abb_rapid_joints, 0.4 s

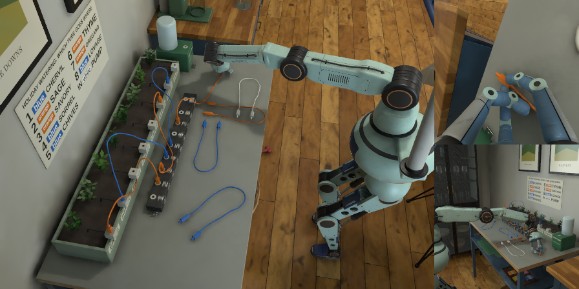R joints 14 80 20 -40 74 -83, 642 -334 838, -11 -64 -77, 12 76 -64, 17, tips 0 27 105, 11 0 144, -11 2 143. Torso joints 275. Base. Camera 417 1136 2072, 11 -63 -77, -98 -18 1
MoveAbsJ [14.0,79.9,19.9,-40.0,73.6,-82.9], vmax, fine, tool0;
g_MoveTo 17.0;
Set_thumb [0.0,27.3,104.8];
Set_index [10.6,0.0,143.6];
Set_middle [-11.4,2.1,143.0];
Set_torso [274.7];
Set_base [0.0,0.0,0.0];

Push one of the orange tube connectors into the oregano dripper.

g_MoveTo 1.9;
Set_thumb [0.0,27.2,103.4];
Set_index [-3.4,0.4,137.3];
Set_middle [1.9,0.1,135.9];
Set_base [0.0,-0.1,0.0];
